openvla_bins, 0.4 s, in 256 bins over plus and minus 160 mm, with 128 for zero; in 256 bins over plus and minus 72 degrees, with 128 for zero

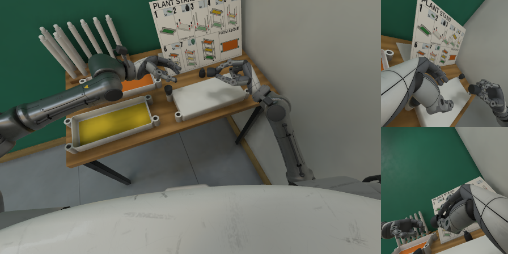R 106 -196 581, -95 -11 28, 11 -99 -4, 6, tips 17 38 134, 26 61 135, 6 60 135, -11 47 60. L -57 -196 596, 92 32 22, -11 75 -66, 46, tips 13 -19 134, 25 -81 135, 7 -82 135, -11 -44 71. Base. Head -6 61. Camera 590, 0 -48 -88

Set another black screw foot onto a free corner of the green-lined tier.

105 138 124 136 112 130 0 128 127 128 128 128 128 128 128 128 128 128 128 138 126 120 122 149 114 113 128 128 128 128 128 128 128 128 128 128 128 128 128 128 128 128 128
